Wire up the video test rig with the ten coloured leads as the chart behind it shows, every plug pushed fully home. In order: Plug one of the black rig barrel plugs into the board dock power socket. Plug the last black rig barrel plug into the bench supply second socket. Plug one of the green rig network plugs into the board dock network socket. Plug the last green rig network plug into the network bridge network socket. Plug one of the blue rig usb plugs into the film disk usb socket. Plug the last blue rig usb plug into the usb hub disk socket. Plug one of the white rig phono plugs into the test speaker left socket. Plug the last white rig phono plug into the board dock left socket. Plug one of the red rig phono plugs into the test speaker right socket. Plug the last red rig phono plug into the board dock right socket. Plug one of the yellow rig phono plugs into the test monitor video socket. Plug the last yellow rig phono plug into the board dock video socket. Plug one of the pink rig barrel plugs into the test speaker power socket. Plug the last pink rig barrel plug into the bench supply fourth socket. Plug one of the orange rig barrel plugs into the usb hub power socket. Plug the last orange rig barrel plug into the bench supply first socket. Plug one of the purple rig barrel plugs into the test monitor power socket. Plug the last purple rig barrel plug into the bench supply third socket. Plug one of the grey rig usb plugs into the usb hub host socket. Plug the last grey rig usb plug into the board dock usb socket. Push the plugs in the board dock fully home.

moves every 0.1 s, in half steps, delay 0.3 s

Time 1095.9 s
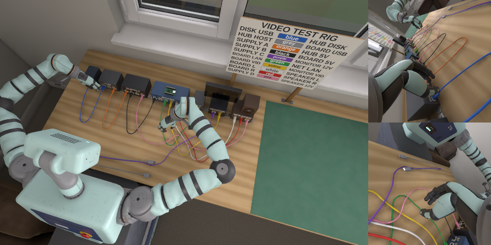C568 R471736335500600504405501468020t513523604i520556605m506556606e530687281 L376736394502600506404501526020t513477604i520444605m505444605e307689344

R385504467498466501500
R385504467498466501500
R387504466498466501500
R385504467498466501500
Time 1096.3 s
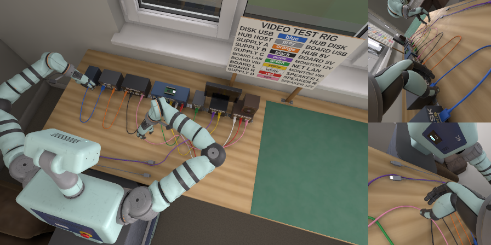C568 R447737328499600503417501444020t513523604i520556605m506556606e521689297 L372736395502600506404500526020t513477604i520444605m505444605e306689343

R385504467500466500500
R385504467500466500500
R387504466499466503500
R388504468499468503500
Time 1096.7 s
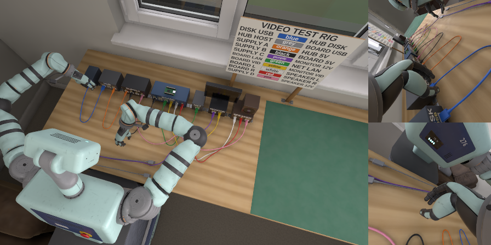C568 R425738322500600501432501427020t513523604i520556605m506556606e508691310 L372736395502600506404500526020t513477604i520444605m505444605e306689343

R388504468500468500500
R388504468500468500500
R399504470501470502500
R413502473501474502500
